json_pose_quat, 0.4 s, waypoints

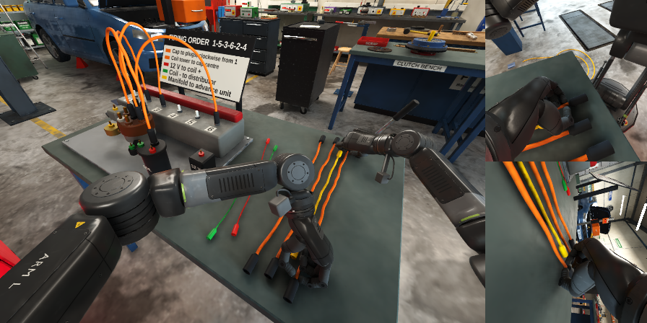R 751 -380 4, 59 -21 -78, 53 83 18, 0, tips 18 35 106, 19 58 108, 6 43 74, -10 40 66, -21 39 60. L 335 -108 -2, -30 35 -89, 54 83 14, 1, tips 18 -35 106, 18 -58 108, 7 -43 74, -10 -40 66, -22 -39 60. Base. Head 0 30. Camera 173 -3 446, 77 0 -64, 0 -100 0
{"right": {"position": [0.751, -0.380, 0.004], "rotation": [0.333, 0.293, 0.896, -0.009], "gripper": 0.000, "thumb": [0.018, 0.035, 0.106], "index": [0.019, 0.058, 0.108], "middle": [0.006, 0.043, 0.074], "ring": [-0.010, 0.040, 0.066], "little": [-0.021, 0.039, 0.060]}, "left": {"position": [0.335, -0.108, -0.002], "rotation": [0.197, -0.261, -0.936, -0.131], "gripper": 0.001, "thumb": [0.018, -0.035, 0.106], "index": [0.018, -0.058, 0.108], "middle": [0.007, -0.043, 0.074], "ring": [-0.010, -0.040, 0.066], "little": [-0.022, -0.039, 0.060]}, "base": [0.000, 0.000, 0.000], "head": [-0.002, 0.523]}

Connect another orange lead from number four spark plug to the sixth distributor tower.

{"right": {"position": [0.751, -0.381, 0.000], "rotation": [0.332, 0.293, 0.897, -0.010], "thumb": [0.018, 0.039, 0.106], "index": [0.020, 0.050, 0.108], "middle": [0.006, 0.043, 0.073]}, "left": {"position": [0.335, -0.108, -0.004], "gripper": 0.000, "thumb": [0.018, -0.038, 0.106], "index": [0.020, -0.052, 0.108], "middle": [0.006, -0.043, 0.074], "little": [-0.021, -0.039, 0.060]}, "head": [-0.004, 0.525]}
